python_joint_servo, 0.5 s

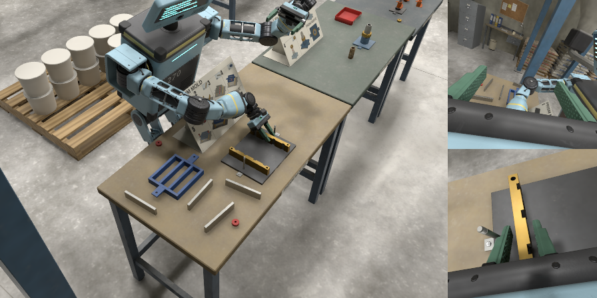R joints 94 -5 -109 75 -146 72 101, 564 87 896, 72 0 -69, -1 -100 0, 34. L joints 91 36 -21 81 -53 83 -25, 493 195 1413, 0 -100 -7, -99 -1 15, 110. Torso joints 484. Base. Camera 1203 -1174 2278, -40 56 -73, 80 59 1
right.servo_j([1.634, -0.086, -1.897, 1.315, -2.552, 1.256, 1.756])
right.gripper.move(0.034)
left.servo_j([1.596, 0.636, -0.359, 1.416, -0.917, 1.441, -0.428])
left.gripper.move(0.110)
torso.move(0.484)
base.move(0.000, 0.000, 0.000)

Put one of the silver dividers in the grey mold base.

right.servo_j([1.772, 0.147, -1.878, 1.577, -2.496, 1.253, 1.712])
left.servo_j([1.600, 0.636, -0.359, 1.417, -0.917, 1.441, -0.426])
